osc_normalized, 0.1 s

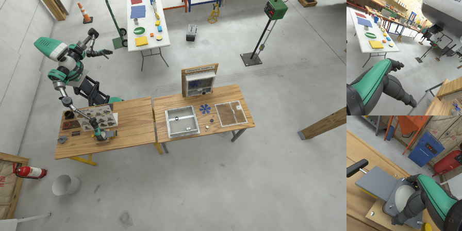R 548 -624 60, 8 0 -100, 41 -91 3, 96, tips 15 -15 121, 21 111 122, 4 109 124, -13 108 121, -28 101 104. L 458 219 484, 89 0 -45, 5 -99 10, 96, tips 15 12 123, 21 -106 124, 4 -106 125, -13 -107 122, -28 -104 102. Base. Camera 1607 -1001 1757, -16 42 -89, 97 23 -7

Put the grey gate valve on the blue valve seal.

[0.003, 0.003, -0.005, 0.000, 0.000, 0.000, -0.98, 0.000, 0.000, 0.000, 0.000, 0.000, 0.000, 0.000, 0.000, 0.000, 0.000, 0.000, 0.000, 0.000, 0.000, 0.000, 0.000, 0.000, 0.000, 0.000, 0.000, 0.000, -1.00, 0.000, 0.000, 0.000, 0.000, 0.000, 0.000, 0.000, 0.000, 0.000, 0.000, 0.000, 0.000, 0.000, 0.000, 0.000, 0.000, 0.000, 0.000]
